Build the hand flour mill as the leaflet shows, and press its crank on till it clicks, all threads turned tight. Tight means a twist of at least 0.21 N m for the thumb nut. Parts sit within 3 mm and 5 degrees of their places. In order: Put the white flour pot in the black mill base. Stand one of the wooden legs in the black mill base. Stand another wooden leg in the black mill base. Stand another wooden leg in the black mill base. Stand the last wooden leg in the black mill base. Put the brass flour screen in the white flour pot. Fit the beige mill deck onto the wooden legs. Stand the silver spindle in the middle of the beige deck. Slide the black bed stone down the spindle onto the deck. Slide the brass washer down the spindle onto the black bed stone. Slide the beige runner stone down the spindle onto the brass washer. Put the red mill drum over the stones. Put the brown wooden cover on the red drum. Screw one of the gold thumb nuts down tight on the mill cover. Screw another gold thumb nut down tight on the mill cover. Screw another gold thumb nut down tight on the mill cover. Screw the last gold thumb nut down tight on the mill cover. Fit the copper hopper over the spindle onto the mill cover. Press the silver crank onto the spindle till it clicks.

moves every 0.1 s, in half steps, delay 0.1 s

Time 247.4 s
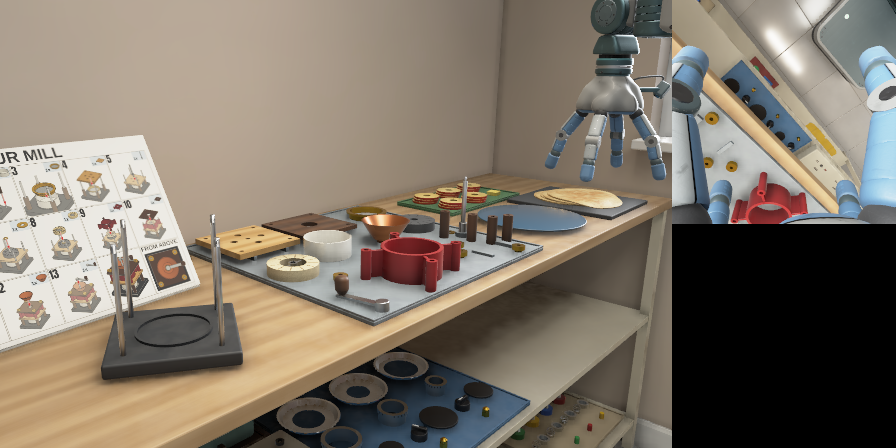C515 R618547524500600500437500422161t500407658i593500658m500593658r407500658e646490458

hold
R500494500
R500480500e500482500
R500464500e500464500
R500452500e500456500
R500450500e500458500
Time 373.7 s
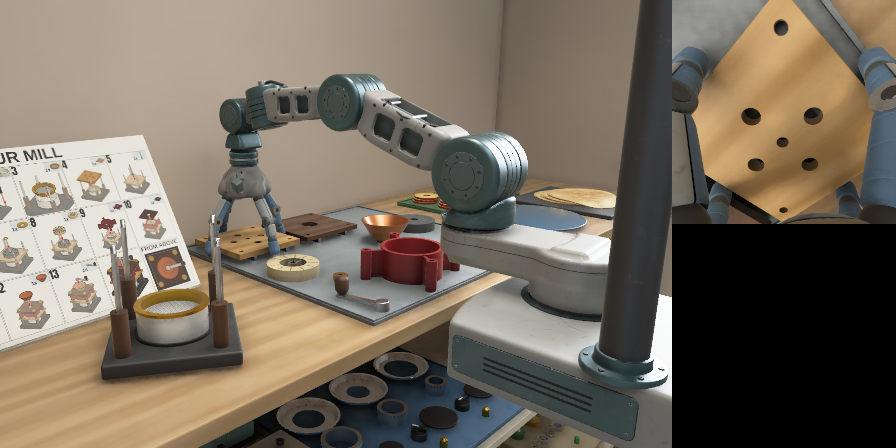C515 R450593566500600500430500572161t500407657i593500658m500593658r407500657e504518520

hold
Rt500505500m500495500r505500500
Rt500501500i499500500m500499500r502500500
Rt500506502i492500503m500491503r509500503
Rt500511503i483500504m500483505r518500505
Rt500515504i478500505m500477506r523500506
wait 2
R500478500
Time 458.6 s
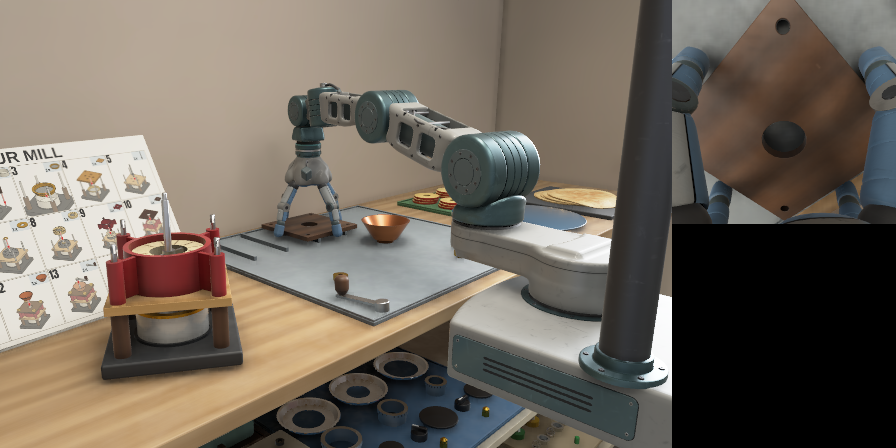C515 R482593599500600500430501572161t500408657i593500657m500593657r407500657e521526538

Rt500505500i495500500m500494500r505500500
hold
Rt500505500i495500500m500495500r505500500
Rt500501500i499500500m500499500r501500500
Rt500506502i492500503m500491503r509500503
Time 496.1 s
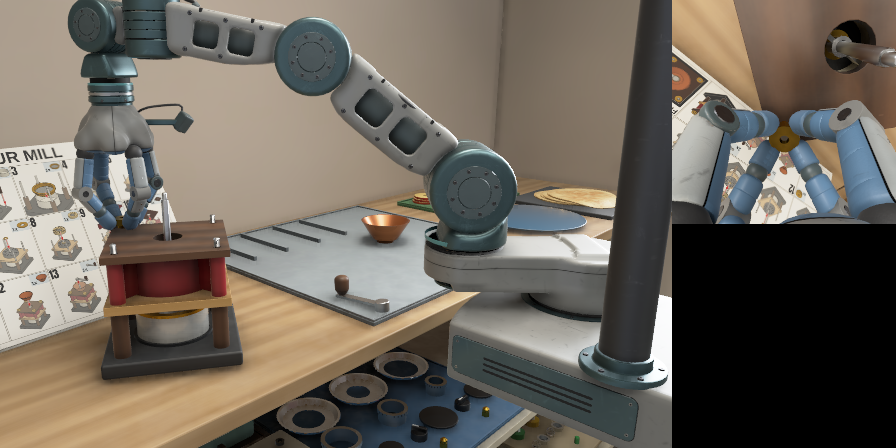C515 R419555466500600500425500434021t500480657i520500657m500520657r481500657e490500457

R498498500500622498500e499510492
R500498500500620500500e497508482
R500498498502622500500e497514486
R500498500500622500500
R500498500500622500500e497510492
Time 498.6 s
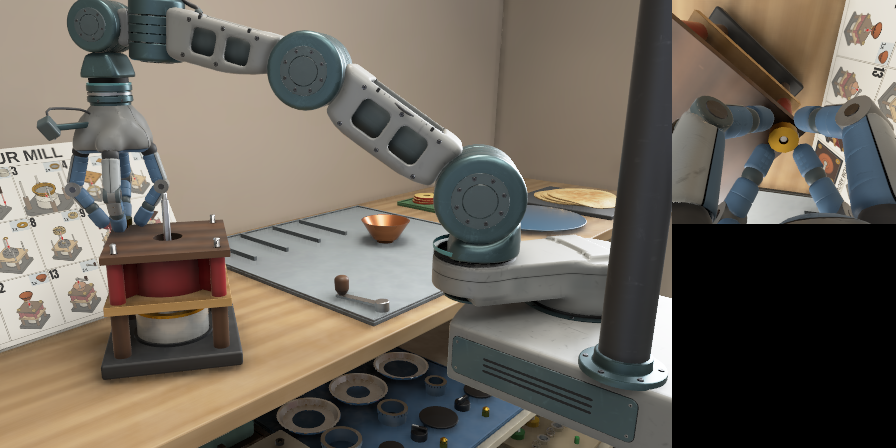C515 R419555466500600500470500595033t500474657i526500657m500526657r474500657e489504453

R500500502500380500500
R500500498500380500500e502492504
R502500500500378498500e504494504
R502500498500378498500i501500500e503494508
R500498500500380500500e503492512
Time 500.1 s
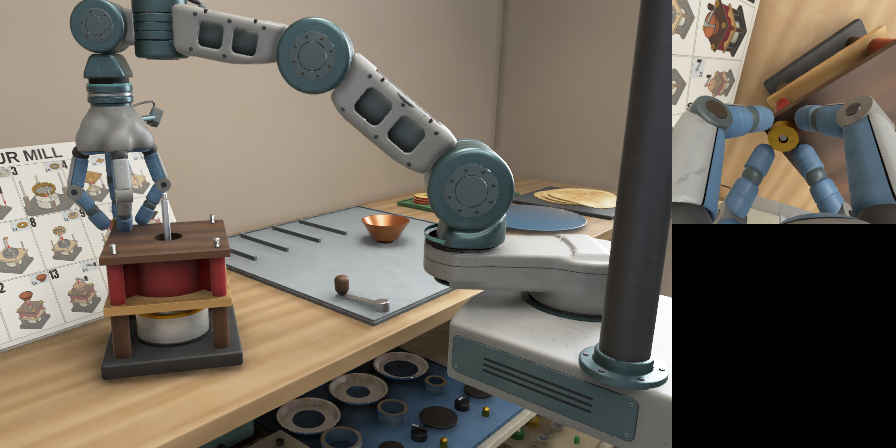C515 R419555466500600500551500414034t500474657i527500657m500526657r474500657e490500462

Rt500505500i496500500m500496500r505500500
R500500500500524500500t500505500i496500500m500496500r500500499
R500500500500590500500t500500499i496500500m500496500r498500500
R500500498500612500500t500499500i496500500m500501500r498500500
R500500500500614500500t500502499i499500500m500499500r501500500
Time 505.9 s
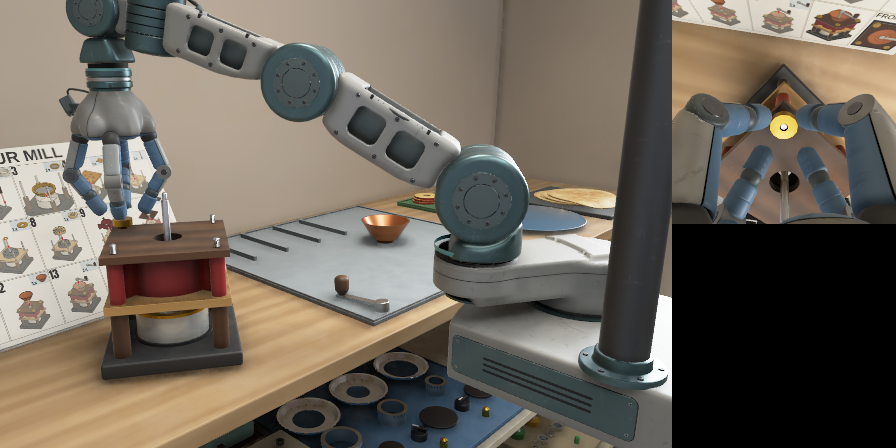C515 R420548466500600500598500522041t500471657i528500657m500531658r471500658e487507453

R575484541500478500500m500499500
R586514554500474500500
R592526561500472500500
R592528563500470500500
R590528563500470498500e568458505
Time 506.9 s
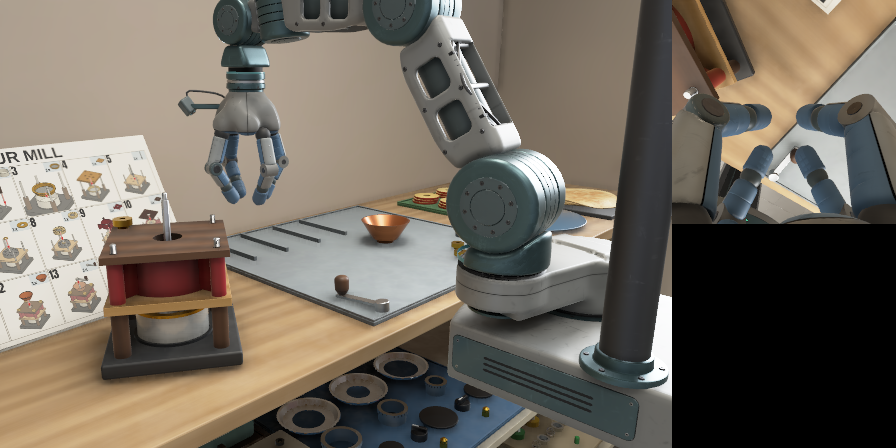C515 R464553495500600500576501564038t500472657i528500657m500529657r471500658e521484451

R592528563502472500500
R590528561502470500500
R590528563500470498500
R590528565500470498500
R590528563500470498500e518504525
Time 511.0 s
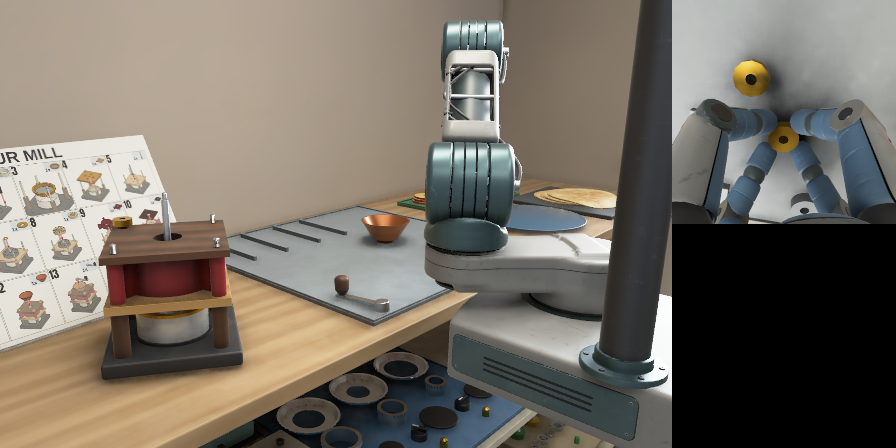C515 R563594565500600500475500597024t500479657i521500658m500521658r478500657e550498502

Rt500505497i492500496m500492496r507500496
Rt500510495i484500492m500484492r515500492
Rt500514493i479500488m500478488r521500489
Rm500479489r519500490
Rt500512494
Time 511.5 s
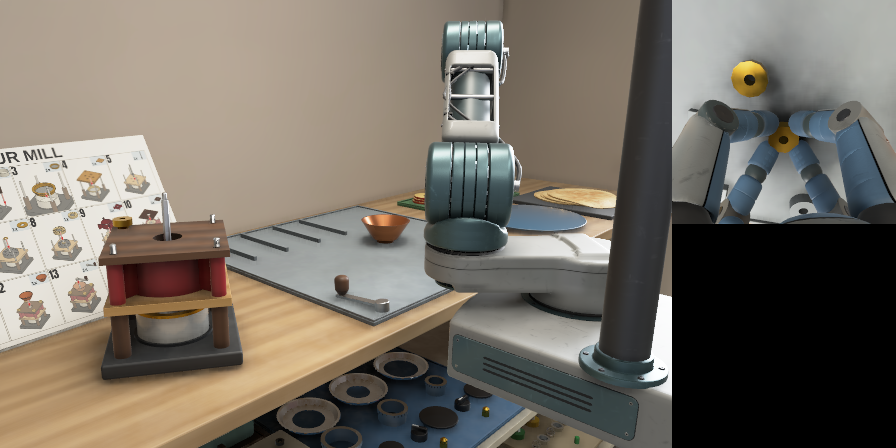C515 R563594565500600500475500597021t500480657i519500657m500520657r480500657e550498502

Rm500480489
hold
R500498498
R500480498500498500500e499496490
R498454496500496500500e496486478
R481434481500482500500e489476463
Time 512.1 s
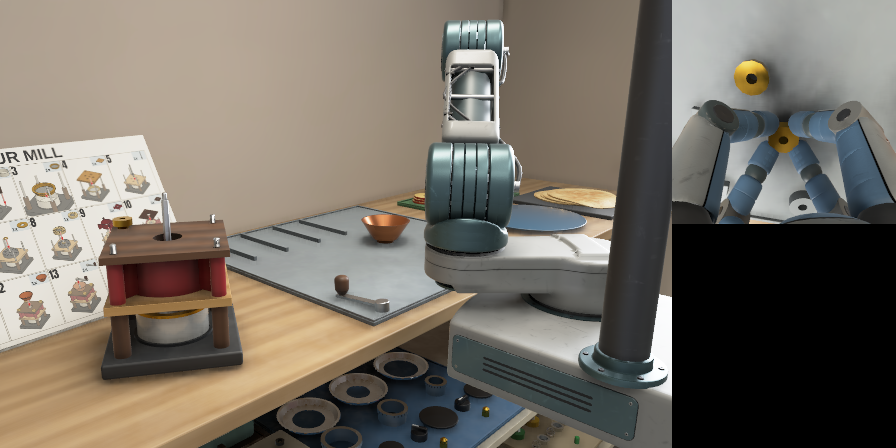C515 R563592565500600500474500597020t500480657i519500657m500520657r480500657e550497501

R463426463500466500500
R442438444500448500500
R429458431498436500500
R423468428498432500500
R421470426500430500500
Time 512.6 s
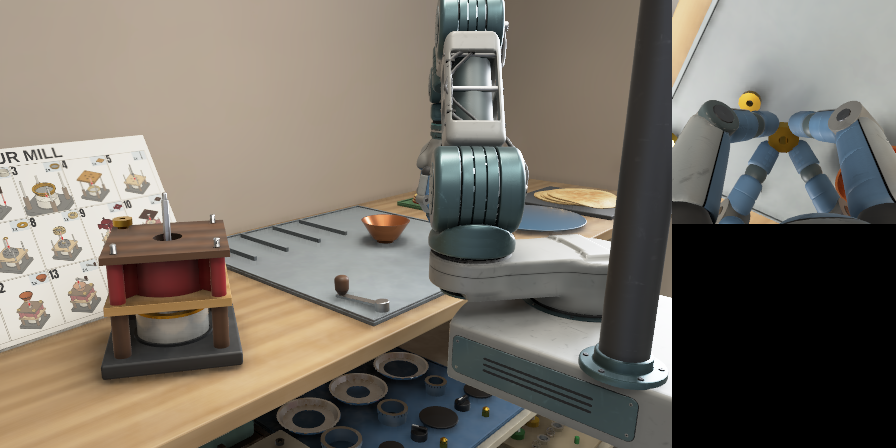C515 R549576552500600500436500577020t500480657i519500657m500520657r480500657e545489486

R421470426500430500500
R423470426498430500500
R423472426498430500500
R423472426498430500500
R421470424498430500500
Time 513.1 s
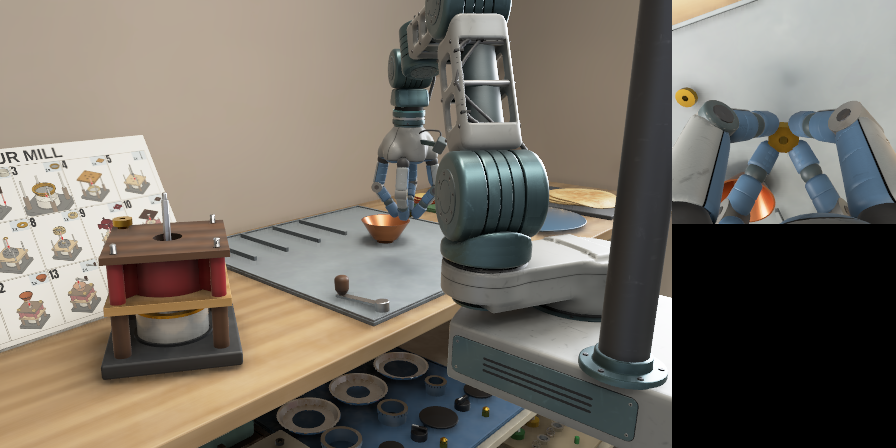C515 R528569532500600500403500522020t500480657i519500657m500520657r480500657e540482466

R421470426500430500500
R423470426500430500500e498496444
R423470426498430500500e499500452
R423472426498430500500
R423472428500430500500
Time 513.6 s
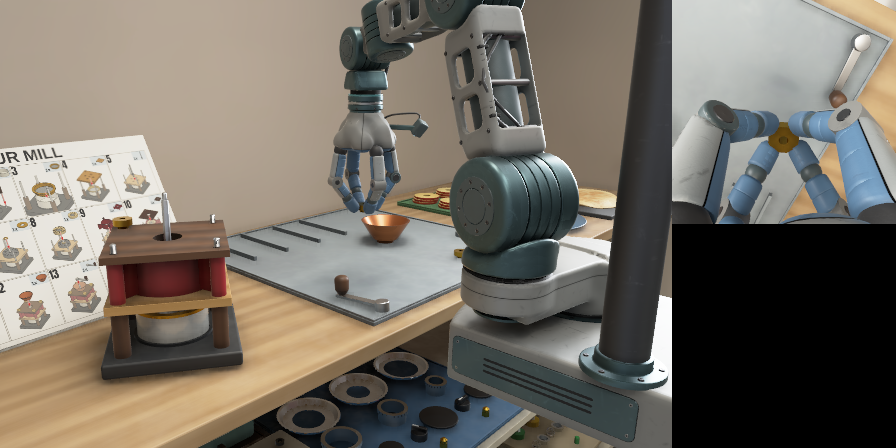C515 R507560512500600500409500458020t500480657i519500657m500520657r480500657e539480450

R421472428500430500500
R421470426498430502500
R423470426498430502500
R423470426500430500500
R423472426500430500500
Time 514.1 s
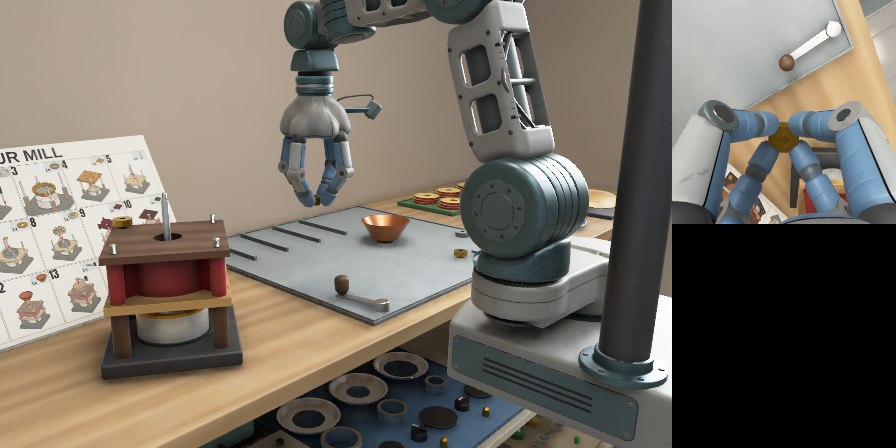C515 R487553492500600500454500411020t500480657i519500657m500520657r480500657e537479441

R423472426498430500500
R423472428498430500500
R423470426500432502500e467512490
R423470426500430502500e463516489
R423470426498430502500e458520495
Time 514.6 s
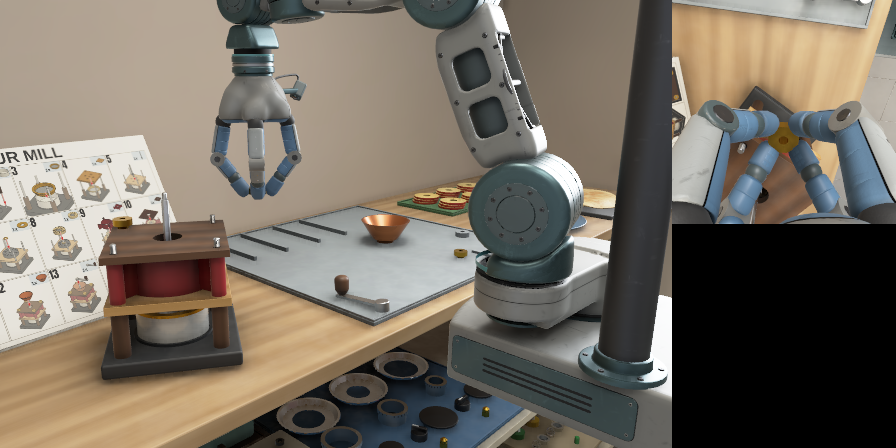C515 R466545471500600500518500402020t500480657i519500657m500520657r480500657e530481437

R428474435498436500500
R436478441500442500500e459504511
R443484450500450502500e468490524
R455488461500460502500e479480537
R466492468500466500500e483484543
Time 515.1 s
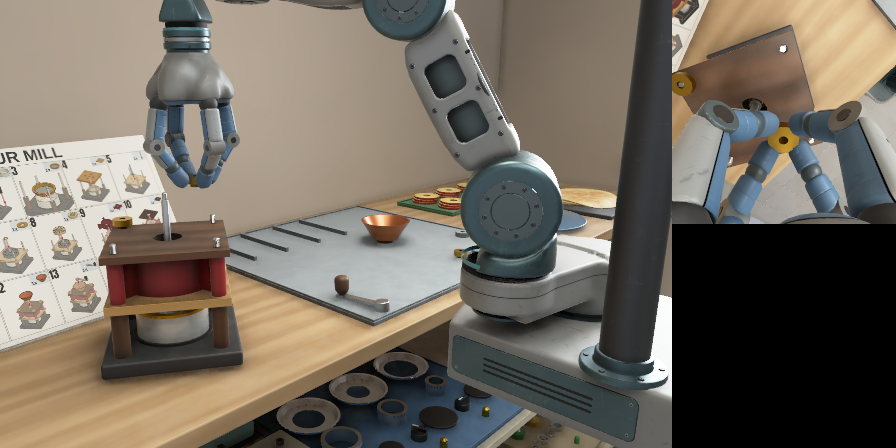C515 R448538454500600500567500426020t500480657i519500657m500520657r480500657e518484438

R470492470500468500500e481492539
R466494468498468502500e474502522
R451492454498456502500
R434490437498440500500
R432516435500442500500
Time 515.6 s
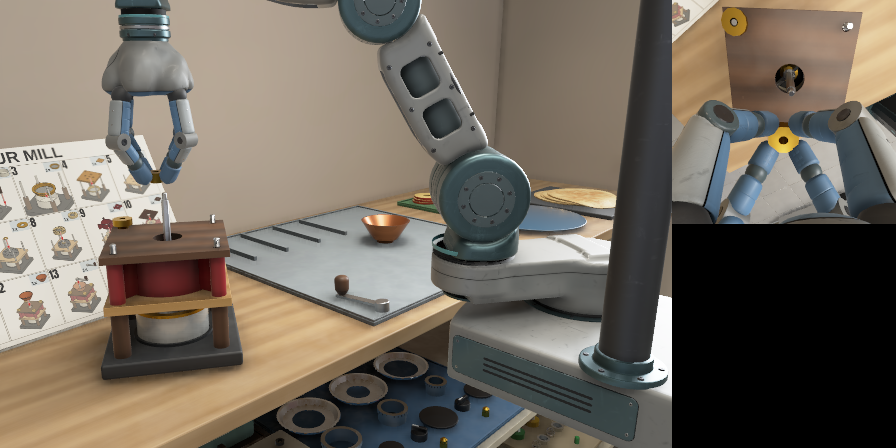C515 R436534444500600500589500455020t500480657i519500657m500520657r480500657e509484445

R443548450500456500500
R466554474498474502500
R485546491498490502500
R496528500500498502500
hold
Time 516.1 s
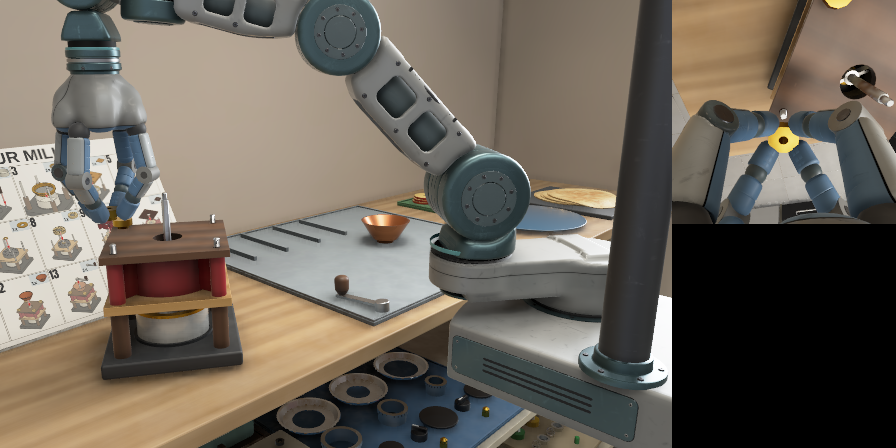C515 R426545435501600500598499482020t500480657i519500657m500520657r480500657e496493441

R500500500
hold
hold
hold
R500504502
R502508502
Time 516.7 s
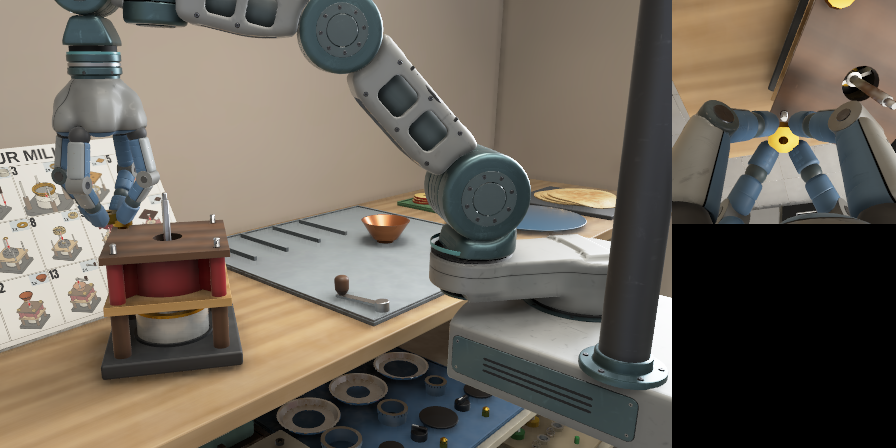C515 R426546435500600500598500482020t500480657i519500657m500520657r480500657e497493441

R502510502
R502510500
R500510500
R498510500
R500510500e496506494
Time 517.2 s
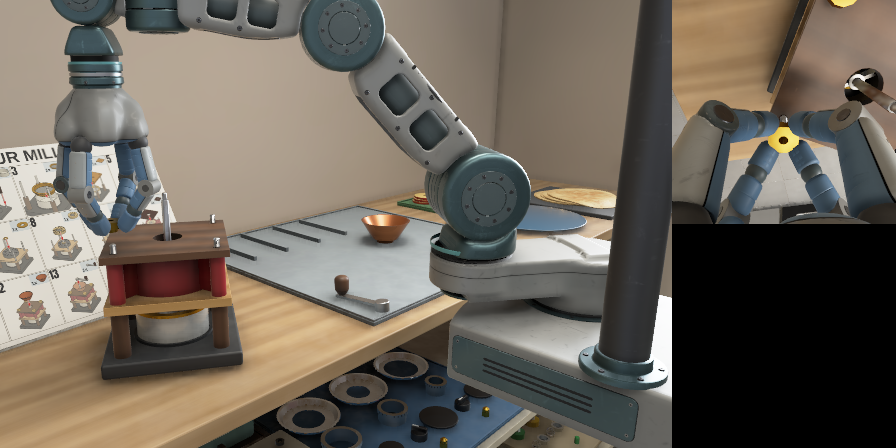C515 R426549435500600500598500482020t500480657i519500657m500520657r480500657e498492441

R502510500
R502508498
R500508500
R500510502
R500510500
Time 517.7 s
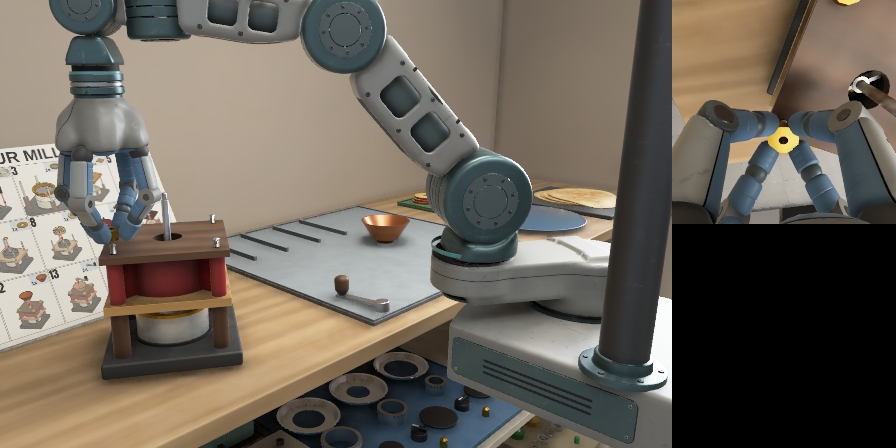C515 R426551435500600500598500482020t500480657i519500657m500520657r480500657e498493441

R502510500
R502510500
R500510500e484542477
R500508500
R500510500e482550473
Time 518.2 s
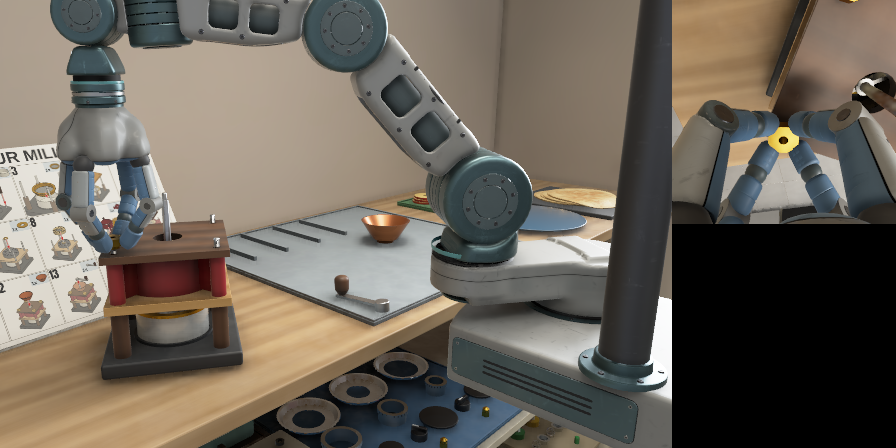C515 R426554435500600500598500482020t500480657i519500657m500520657r480500657e498492440

Re482552473
Re482552473
Re482552473
Re482552473
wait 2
R500504500500550500500i481501490m501480489
R500506500500600500500t500511494i482501491m501481490r518501491
R500506500500620500500
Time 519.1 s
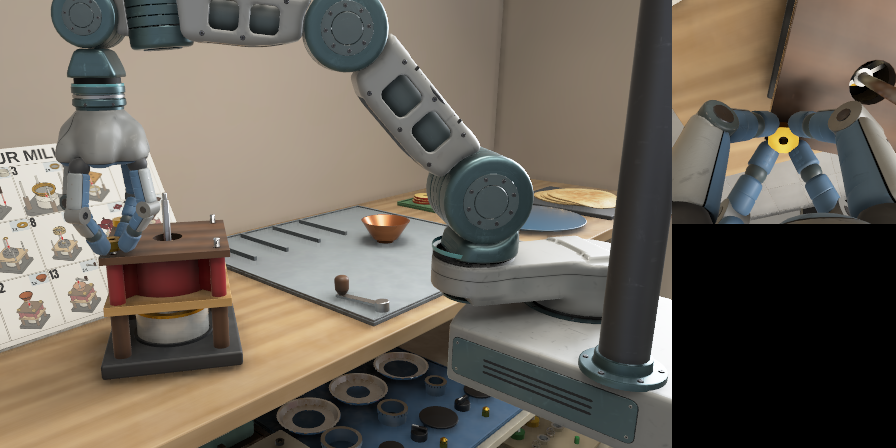C515 R426554435500600500591500459020t500480657i519500657m500519657r480500657e498492440

R500504500500622500500t500511495i483501491m501482491r517501491
R500504500500624500500t500510495i483501491r517501491
R500504500500624500500m501482491r517501492
R500504500500624500500m501483491r516501492
R500506500500622500500i483501492m501483491r516501492
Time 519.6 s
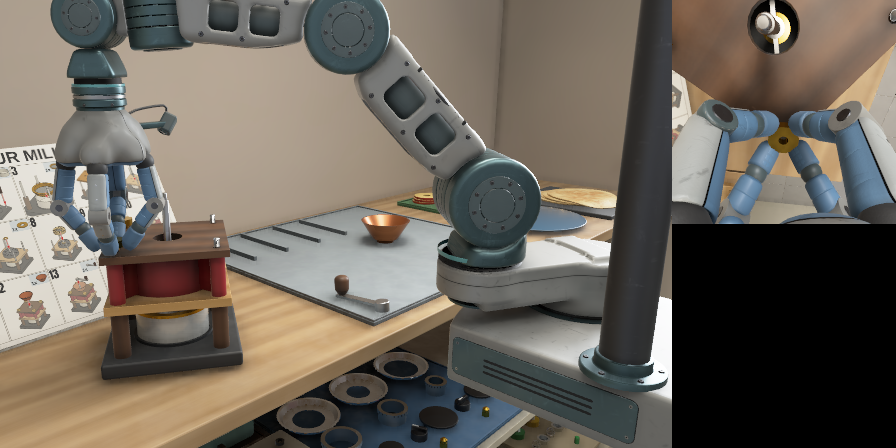C515 R426554435499600500502500400021t500480656i519500657m500519657r480500657e499493437

R498506500498622500500
R498504500498624498500
R498504500500624498500
R498506500500622500500
R498504500500622500500
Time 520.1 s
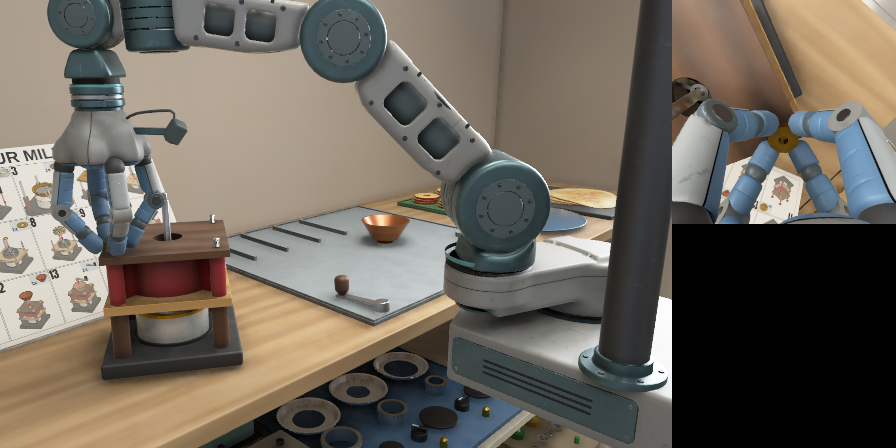C515 R426555435500600500411500455021t500480656i519500657m500519657r480500657e498495435

R498504500500624500500
R498506500500624500500
R498506500500622500500
R498504500500622500500
R498504500500624500500
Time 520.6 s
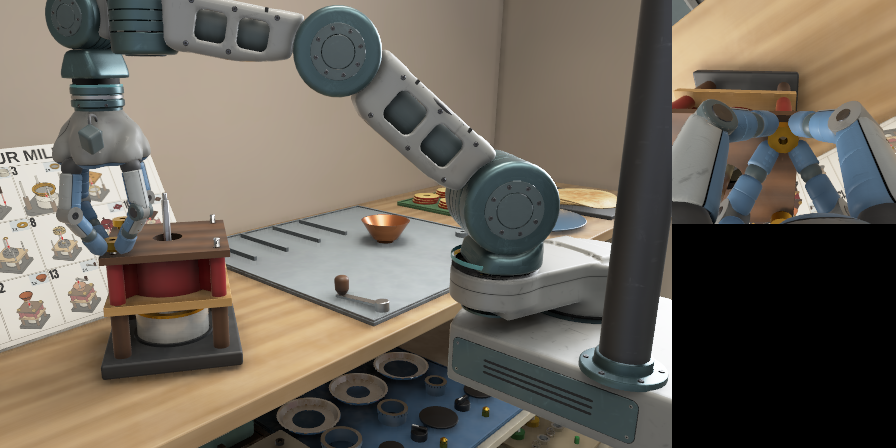C515 R426555435500600500421500561021t500480656i519500657m500519657r480500657e496499430

R498504502500624500500
R498504502500622500500
R500504502500622500500
R500504502500624498500
R498504500500624498500
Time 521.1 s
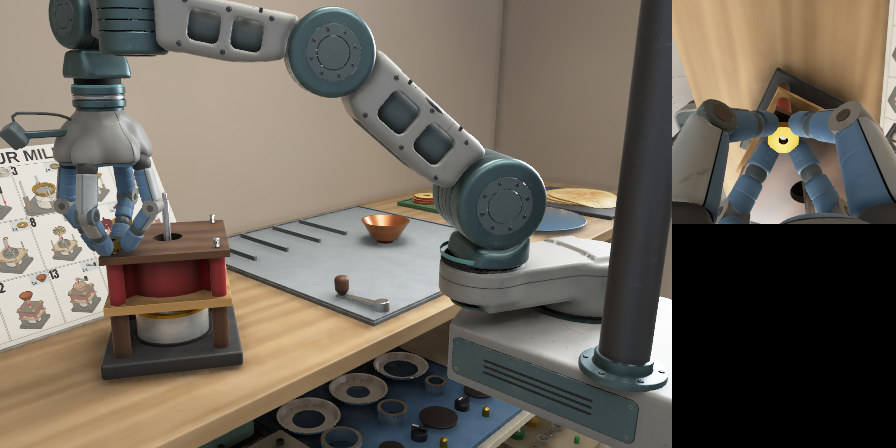C515 R426555435500600500532500595021t500480656i519500657m500519657r480500657e493499432

R500506502500622500500t500507497i487500494m501487494r512500494
R500504500500622500500t500503499i496500498m500496498r504500498
R500504500500606498500t500499500i501500500m500501500r499500500
R500504500500524498500t500497500i503500500m500503500r497500500
R500504500500434500500t500497500i503500500m500503500r497500500
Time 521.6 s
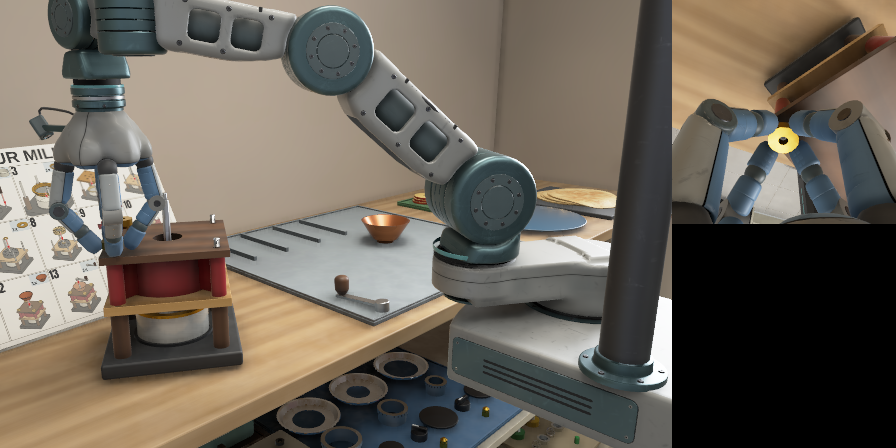C515 R426555435500600500593500537023t500479657i520500657m500521657r478500657e493499433

R498502500500388500500t500498500e501504486
R500498500500378500500
R502498500500378500500i501500500
R500500502500380500500i503500500m500502500r499500500
R500500500500378500500t500499500
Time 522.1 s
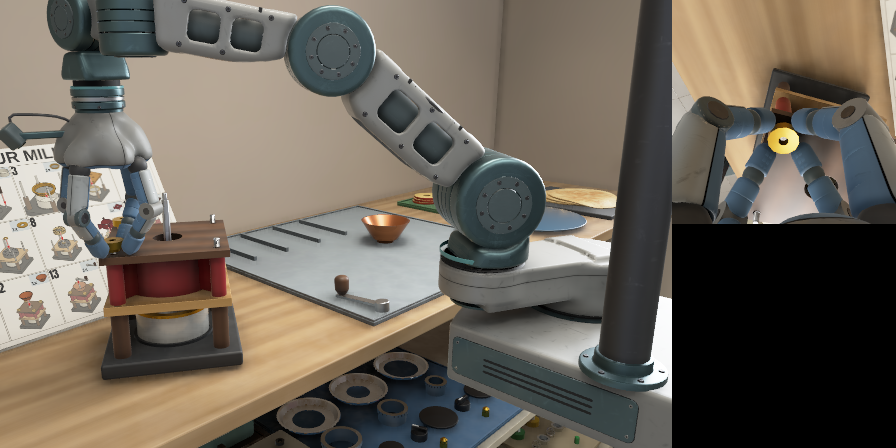C515 R426555435500600500518500598029t500476657i523500657m500523657r476500657e494499431

R500498498500378500500t500498500i503500500m500502500
R500498500500380500500r499500500
R500500502500380500500t500499500
R500498500500380500500t500499501m500501501
R502498498500378500500
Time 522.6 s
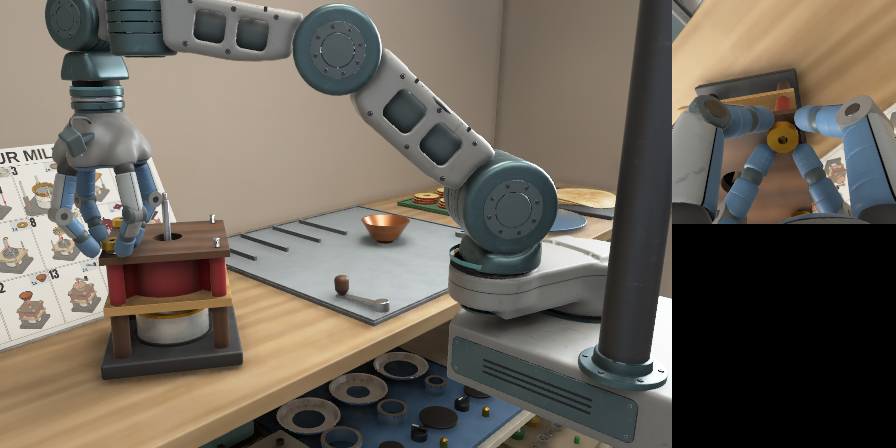C515 R426555435500600500419500558033t500474657i526500657m500526657r474500657e496498430

R500498502498380500500e508506507
R500498502498380500500r499500501e502514506
R500498500500380500500
R500498500500380500500
R500500502500380500500
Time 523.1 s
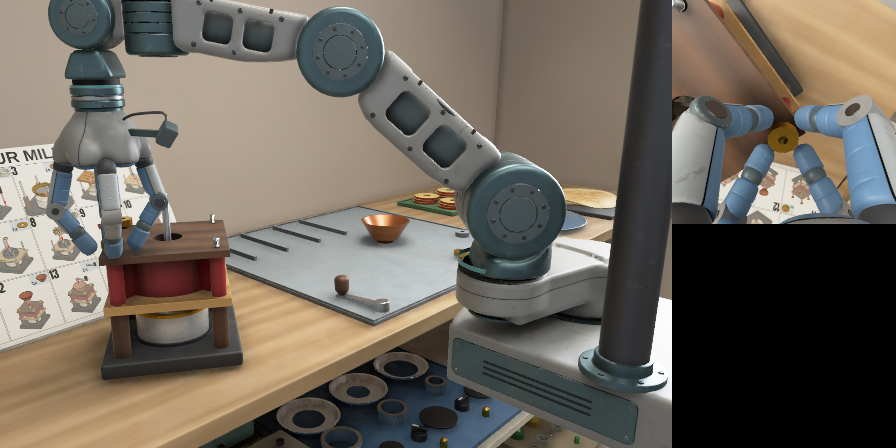C515 R426555435500600500412500452034t500473658i526500657m500526658r473500658e498499432

R500502500500380500500
R502500498500380500500
R502500500498380500500
R502502502498380500500
R500502502498380500500
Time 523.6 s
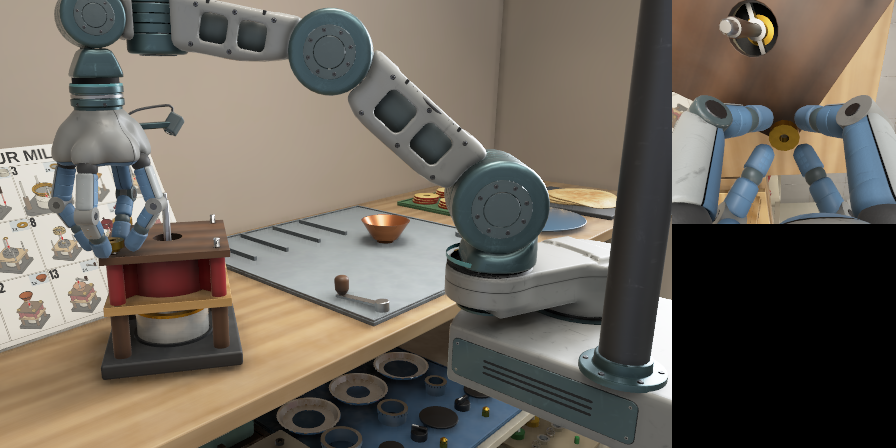C515 R426554435500600500506500400034t500473658i526500657m500526658r473500658e495499439

R502500498500380498500
R502500500500380500500t500505500i496500501m500494500r506500500
R502500502498380500500
R500500500498396500500t500505500i495500500m500494500r506500500
R500500500500480500500t500505500i494500500m500493500r506500500
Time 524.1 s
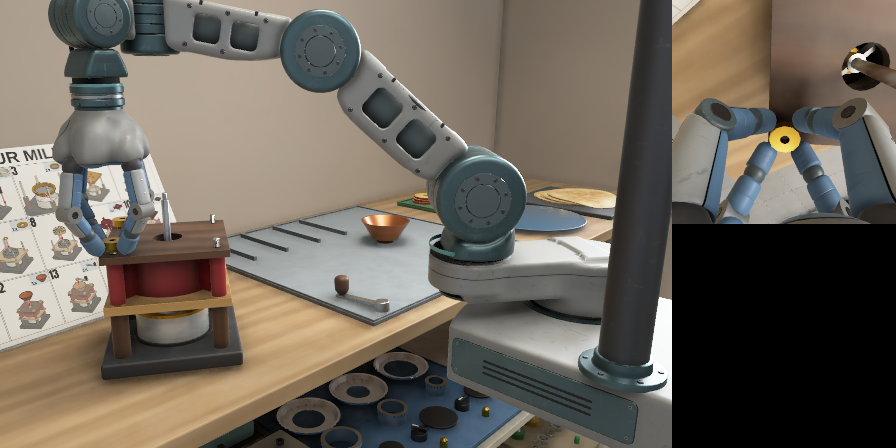C515 R426554435500600500592500461026t500478658i523500658m500522658r478500658e492498447

R500500500500568500500t500505500i494500499m500499499r503500499e503500484
R500500500500612500500t500501499i498500499m500496498
R500502500500622500500t500505497i492500496m500489495r510500495
R500502500500622500500t500509495i485500492m500482492r516500492
R500500500500622500500t500512494i481500490m500479489r520500490
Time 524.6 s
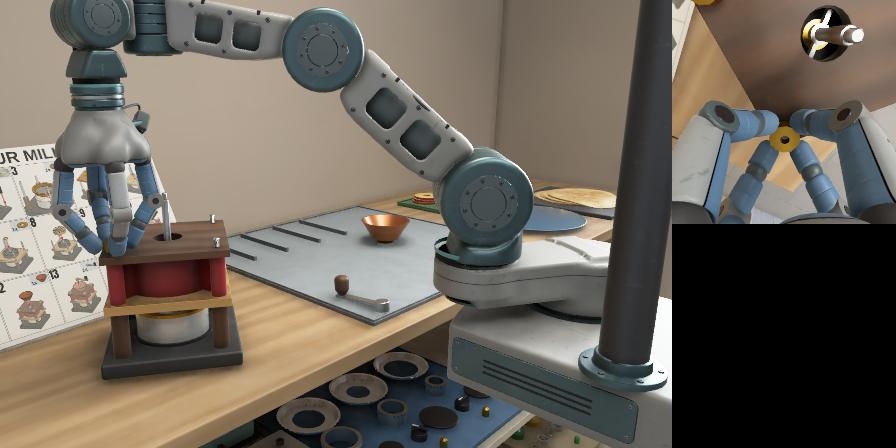C515 R426555435500600500545500411022t500480657i521500658m500521658r480500658e493498444

R500500500500622500500e517500465
R500498500500622500500
R500498500502620500500m500480490
R498498500502620500500
R498498500500620500500
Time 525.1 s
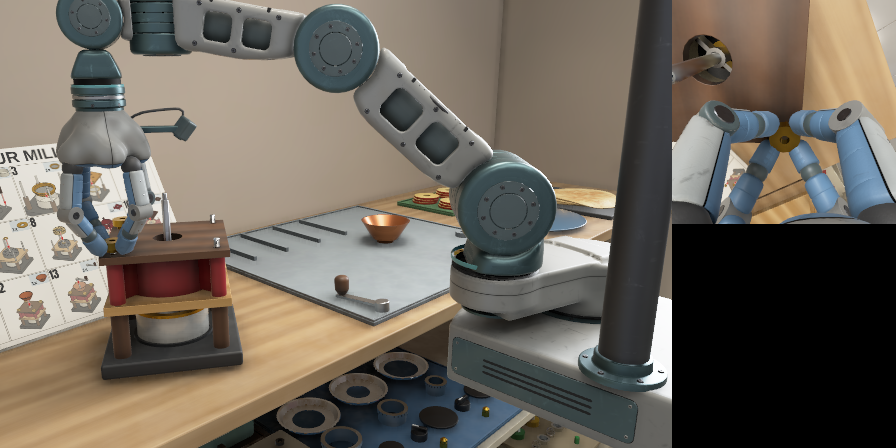C515 R426555435500600500430500429020t500481657i520500657m500520658r481500657e497498435

R498498500500620500500e500506476
R498498500500620500500
R498498500500620500500
R498500500500620500500
R498500500500620500500
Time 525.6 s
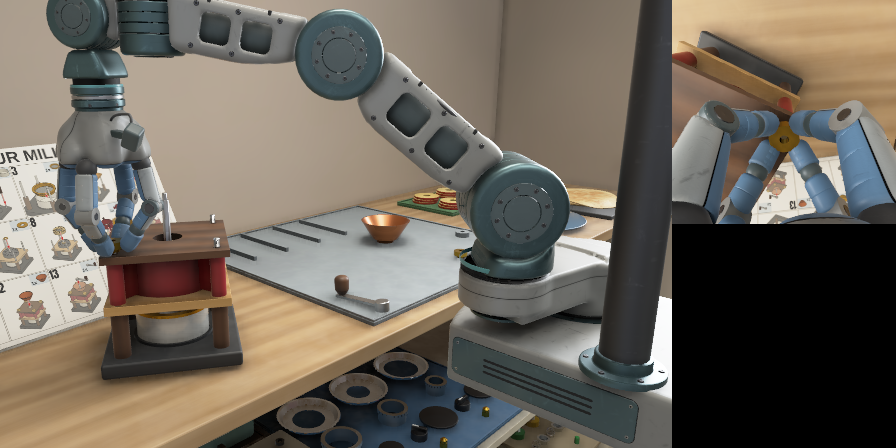C515 R426555435500600500402500521020t500481657i520500657m500520658r481500657e497500430

R498500500502620500500
R498498500502620500500
R498498500500620500500
R498498500500622502500
R500498500500620502500
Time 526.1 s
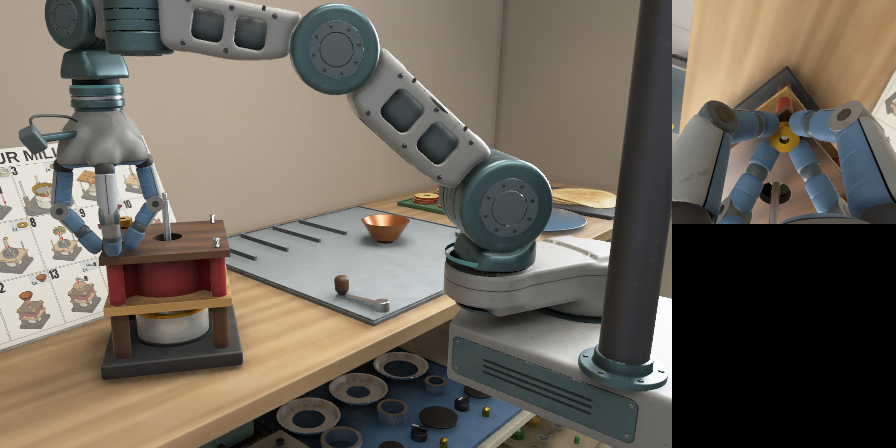C515 R426555435501600500477500597020t500481657i520500657m500520658r480500658e495498431

R500498502500620500500
R498500502500620500500
R500498502500620500500t500508496i487500493m500485493r514500493
R500498500500622500500t500503499i495500498m500495498r505500498
R500500500500614500500t500499500i501500500m500501500r499500500
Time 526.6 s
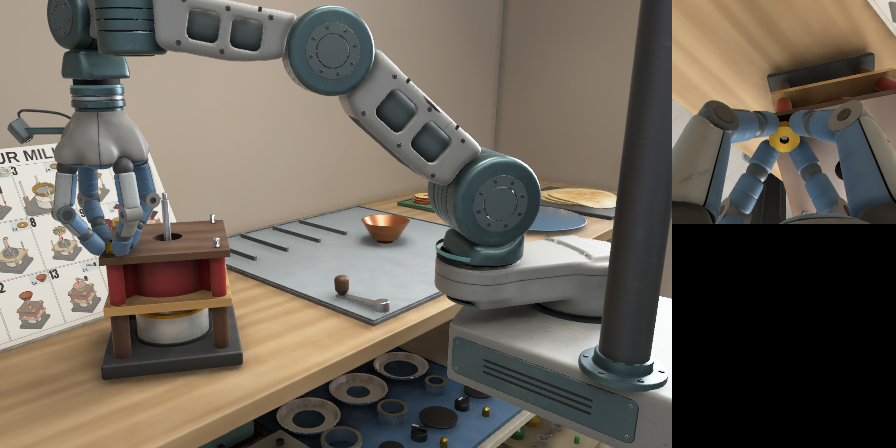C515 R426555435500600500584500554021t500480657i520500657m500520658r480500658e493499433

R500498500500570500500t500497500i503500500m500503500r497500500
R500500500500526500500t500495500i505500500m500505500r495500500
Rt500494500i505500500m500506499r494500500
Rt500496500m500504499r496500500
R500500500500490500500i502500500
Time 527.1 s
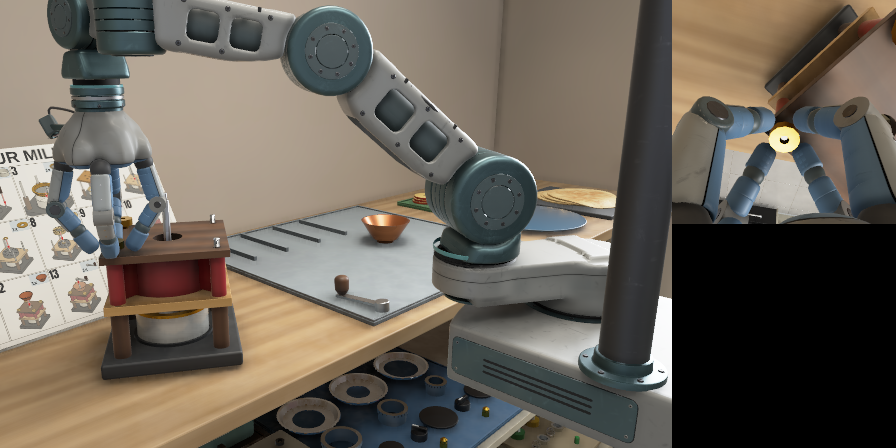C515 R426555435500600500597500524033t500474657i525500658m500526658r475500658e493499433

R500498500500450500500
R500498500500406500500
R500500500500382500500m500499500
R500500500500378500500
R500500500500378500500
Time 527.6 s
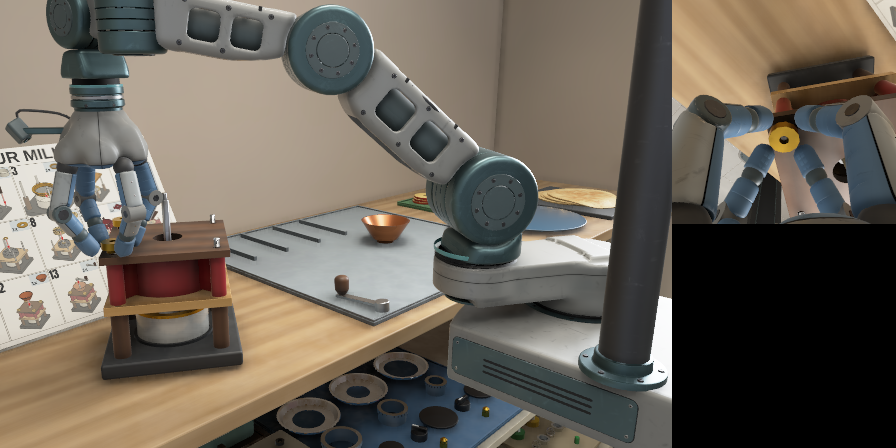C515 R426555435500600500559500581035t500474657i527500657m500527657r474500658e493498433

R502500502500380500500
R502500500500380500500
R500500500500378500500
R500500500500378500500
R500500500500378500500
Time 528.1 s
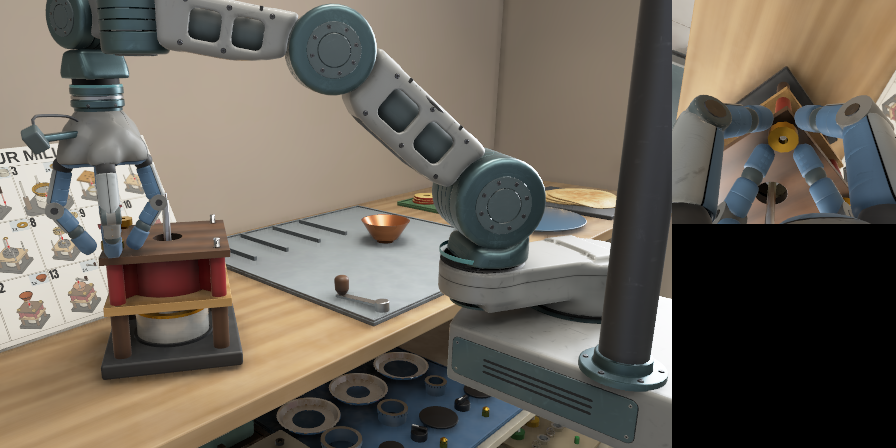C515 R426555435500600500452500588034t500474657i527500657m500526657r474500658e494498431

R502500500500380500500
R502500500500380500500
R500500500500380500500
R500500500500380500500e514502507
R500500502500382500500e511504511
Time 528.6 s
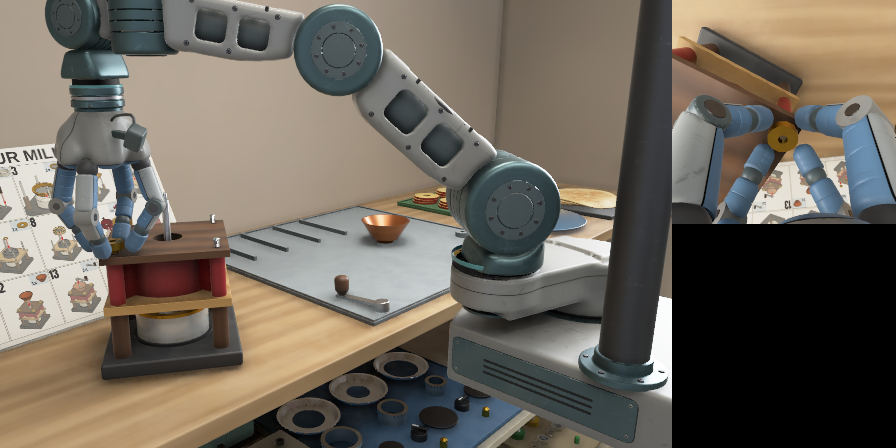C515 R426555434500600500400500495034t500474657i527500657m500526657r474500658e496498430

R502498502500384500500
R498496500500382500500
R500500502500382500500
R502502502500380500500
R502502500500380500500
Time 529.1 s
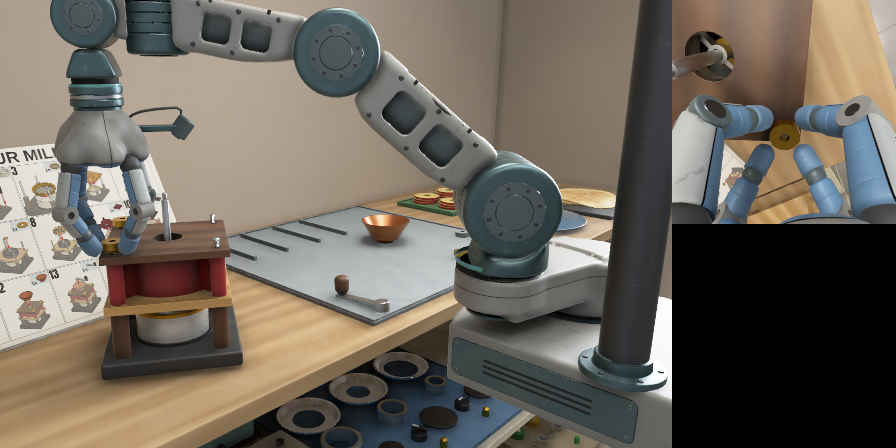C515 R426554435500600500459500409034t500474657i527500657m500526657r474500658e497499434

R500502500498380500500
R502502500498380500500
R502500502498380500500e490498529
R502500498500380500500t500504500i495500500m500496500r506500499
R502500498500380500500m500495500
